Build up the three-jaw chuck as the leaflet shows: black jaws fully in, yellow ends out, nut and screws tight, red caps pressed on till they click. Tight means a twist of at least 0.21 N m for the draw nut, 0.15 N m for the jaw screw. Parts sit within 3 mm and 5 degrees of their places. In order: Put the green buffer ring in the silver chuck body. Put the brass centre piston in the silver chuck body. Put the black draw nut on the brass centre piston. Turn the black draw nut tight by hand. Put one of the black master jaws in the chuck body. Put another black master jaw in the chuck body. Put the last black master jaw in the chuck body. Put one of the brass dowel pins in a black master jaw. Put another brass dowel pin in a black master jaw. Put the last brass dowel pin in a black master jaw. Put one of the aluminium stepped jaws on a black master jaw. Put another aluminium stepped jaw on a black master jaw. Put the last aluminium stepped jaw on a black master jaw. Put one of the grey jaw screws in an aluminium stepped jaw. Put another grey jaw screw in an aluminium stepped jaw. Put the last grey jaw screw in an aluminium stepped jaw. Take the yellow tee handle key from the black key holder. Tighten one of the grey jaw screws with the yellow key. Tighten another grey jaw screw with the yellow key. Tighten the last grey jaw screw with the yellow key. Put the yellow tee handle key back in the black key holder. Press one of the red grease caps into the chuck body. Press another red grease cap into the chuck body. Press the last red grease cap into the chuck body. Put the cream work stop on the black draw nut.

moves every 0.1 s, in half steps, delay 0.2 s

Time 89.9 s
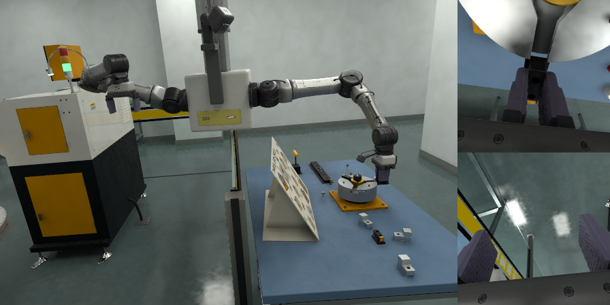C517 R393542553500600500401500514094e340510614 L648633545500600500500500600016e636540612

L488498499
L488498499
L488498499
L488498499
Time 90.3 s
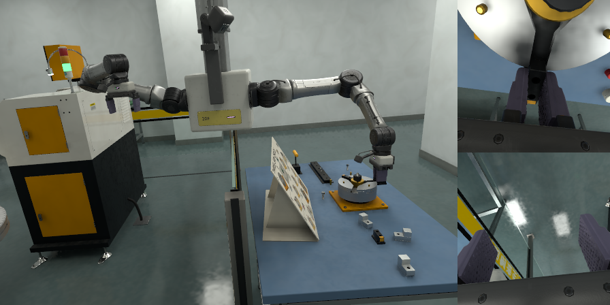C517 R393542553500600500401500514094e340510614 L645633545500600500500500600016e636540612

L488498499
L488498499
L488498499
L488498499
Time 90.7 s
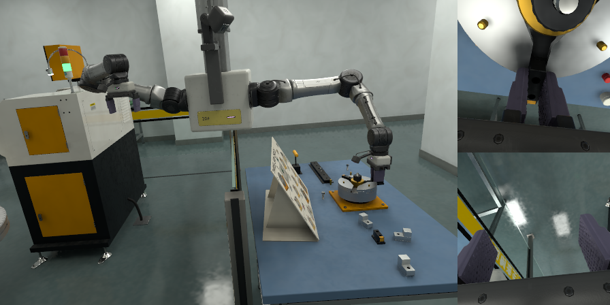C517 R393542553500600500401500514094e340510614 L642633545500600500500500600016e636539612

L488498499
L488498499
L488498499
L488498499
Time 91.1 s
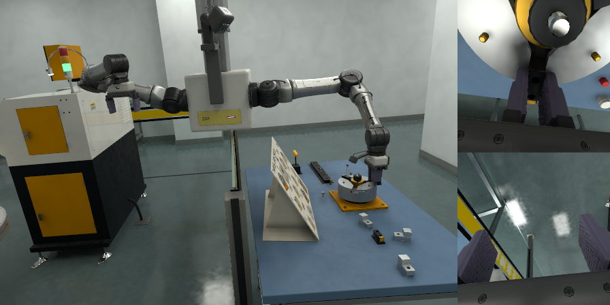C517 R393542553500600500401500514094e340510614 L640633545500600500500500600016e636539612

L488498499
L489498501
L489498501
L488498499
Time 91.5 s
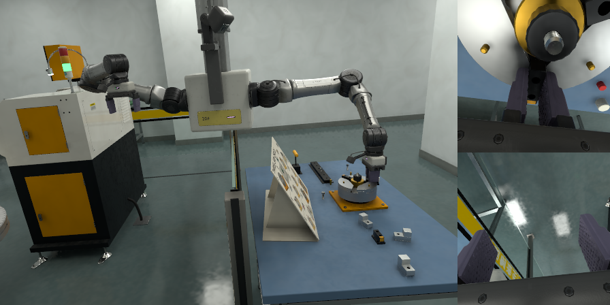C517 R393542553500600500401500514094e340510614 L637633545500600500500500600016e636539612

L488498499
L491498500
L496498500
hold
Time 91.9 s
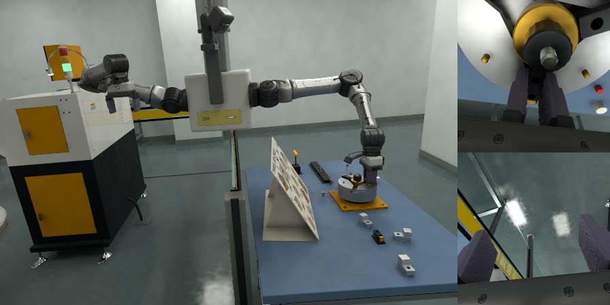C517 R393542553500600500401500514094e340510614 L635633545500600500500500600016e636539612

hold
L500498500
hold
hold
hold
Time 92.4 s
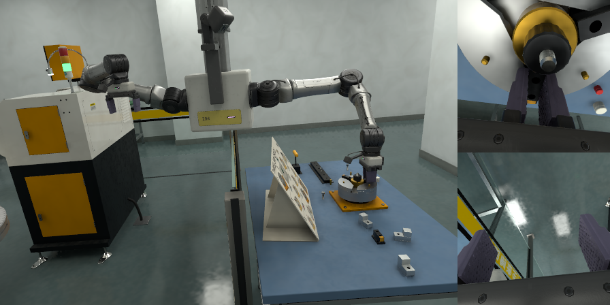C517 R393542553500600500401500514094e340510614 L635633545500600500500500600016e636539612

L498500501500500500516
hold
hold
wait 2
L502500499
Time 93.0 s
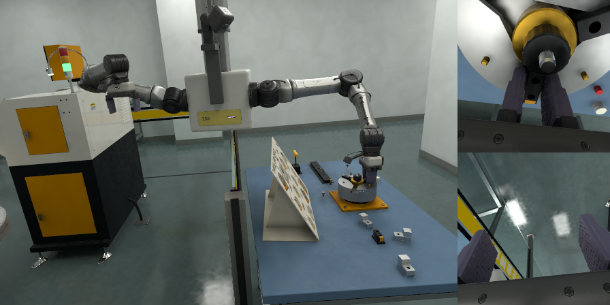C517 R393542553500600500401500514094e340510614 L635633545500600500500500600031e636539612

hold
hold
L498474501
L496448497500498500500
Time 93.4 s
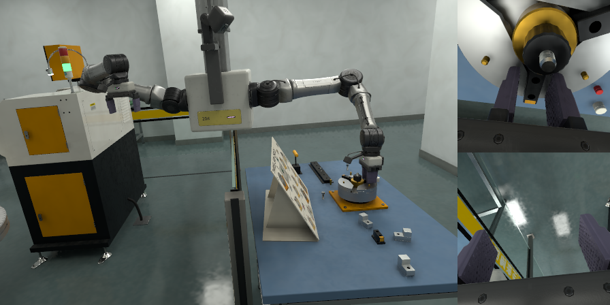C517 R393542553500600500401500514094e340510614 L635633545500600500500500600032e636539612

L494436485500490500500
L489444467500480500500
L482472440500464500500
L474506417501450502500
